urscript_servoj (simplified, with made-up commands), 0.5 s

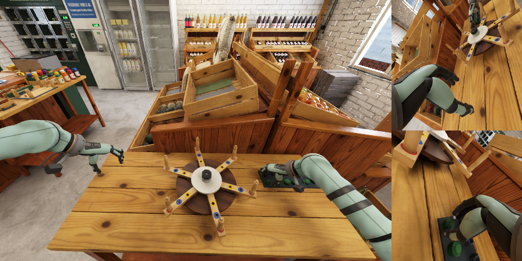R joints 24 49 -14 93 88 -75 -3, 508 -315 853, 0 0 -100, 77 64 0, 34, tips 13 16 104, 18 63 105, 3 63 105. L joints 75 96 -78 114 125 -46 -14, 452 304 1012, 0 0 -100, -63 77 0, 58, tips 13 -3 105, 18 -75 105, 3 -75 105. Torso joints 271. Base. Head 1 32. Camera 133 1 1412, 79 1 -61, 1 -100 0
right: servoj([0.4191, 0.8630, -0.2423, 1.6155, 1.5336, -1.3142, -0.0550])
right: rq_move(146)
right: set_thumb([0.013, 0.016, 0.104])
right: set_index([0.018, 0.063, 0.105])
right: set_middle([0.003, 0.063, 0.105])
left: servoj([1.3143, 1.6707, -1.3616, 1.9812, 2.1859, -0.8058, -0.2376])
left: rq_move(70)
left: set_thumb([0.013, -0.003, 0.105])
left: set_index([0.018, -0.075, 0.105])
left: set_middle([0.003, -0.075, 0.105])
set_torso([0.271])
set_base([0.000, 0.000, 0.0000])
set_head([0.0131, 0.5578])

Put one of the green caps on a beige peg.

right: servoj([0.4083, 0.8454, -0.2475, 1.5957, 1.5136, -1.2902, -0.0835])
right: rq_move(154)
right: set_thumb([0.013, 0.021, 0.104])
right: set_index([0.018, 0.060, 0.105])
right: set_middle([0.003, 0.059, 0.105])
left: rq_move(68)
left: set_thumb([0.013, -0.004, 0.105])
left: set_index([0.017, -0.075, 0.105])
left: set_middle([0.003, -0.074, 0.106])
set_base([0.000, 0.000, 0.0001])
